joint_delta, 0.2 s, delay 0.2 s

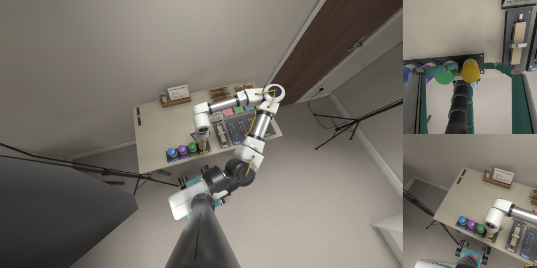R joints 111 55 -111 135 -85 79 32, 305 -155 119, -1 0 -100, -71 -71 1, 75, tips 0 -44 199, 38 22 199, -38 22 199. Torso joints 376. Camera 48 -32 1015, 33 -15 -93, -42 -91 0

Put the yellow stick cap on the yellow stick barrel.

R566504540404597569399501t500499500i501500500m500500500 T501
